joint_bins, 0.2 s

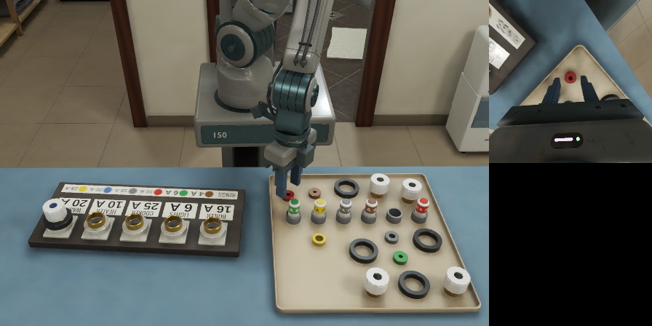R joints -59 28 -53 133 39 36 107, 408 82 39, 0 0 -100, -76 65 0, 39. Torso joints 471. Base. Camera 1145 -11 710, -77 0 -64, 1 100 -1

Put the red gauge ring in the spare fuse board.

135 133 136 129 137 122 121 91 128 128 128 128
